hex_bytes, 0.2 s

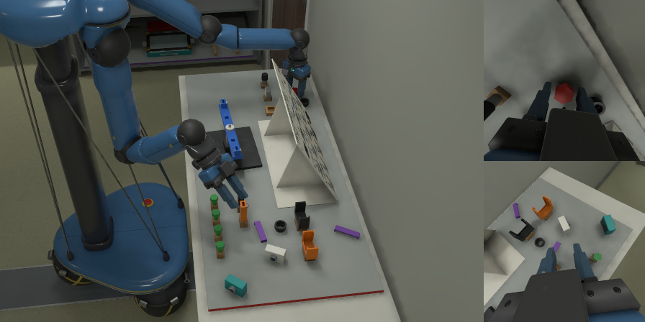R -6 1169 1057, 55 73 -39, -58 0 -82, 33. L 205 1315 1743, 0 100 0, 73 0 -68, 47. Base. Camera 1348, 0 70 72, 100 0 0

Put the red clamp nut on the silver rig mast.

800800800800800800A578048038028057FA7FFCC0800800800
